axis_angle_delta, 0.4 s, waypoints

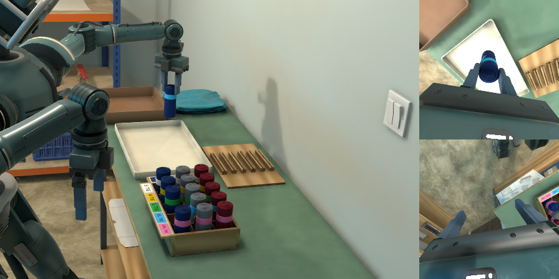R 329 -297 281, 0 0 -100, 0 100 0, 110. L 321 680 183, 1 1 -100, 92 -38 1, 40. Base. Camera 669 -1400 921, -9 91 -40, 99 12 6

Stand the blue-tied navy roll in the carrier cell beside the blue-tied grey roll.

right position: 0.0 0.0 0.0
left position: 3.0 -14.3 4.5; rotation: -1.00 -0.06 0.00 0.7; gripper: 3.0
base: 0.0 0.0 0.0
